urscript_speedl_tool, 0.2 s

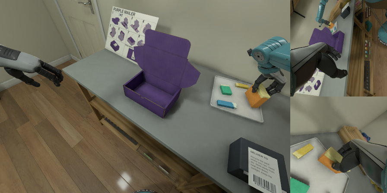R 538 398 383, 0 100 0, 97 0 -24, 23, tips 15 27 124, 21 65 125, 4 66 125. L -330 265 294, -3 97 23, -99 0 -14, 50, tips 15 -15 124, 21 -79 126, 4 -80 125. Base. Head 0 49. Camera 1275, 0 75 66, 100 0 0

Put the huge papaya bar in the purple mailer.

speedl(in_tool([-0.020, -0.020, -0.129, 0.00, -0.01, -0.22]), a=5) # right
rq_move(232) # right
set_thumb([0.000, 0.000, 0.000]) # right
set_index([0.000, 0.000, 0.000]) # right
set_middle([0.000, 0.000, 0.000]) # right
speedl(in_tool([0.000, 0.000, 0.000, 0.00, 0.00, 0.00]), a=5) # left
rq_move(123) # left
set_thumb([0.000, 0.000, 0.000]) # left
set_index([0.000, 0.000, 0.000]) # left
set_middle([0.000, 0.000, 0.000]) # left
set_base([0.000, 0.000, 0.00])
set_head([0.00, 0.00])
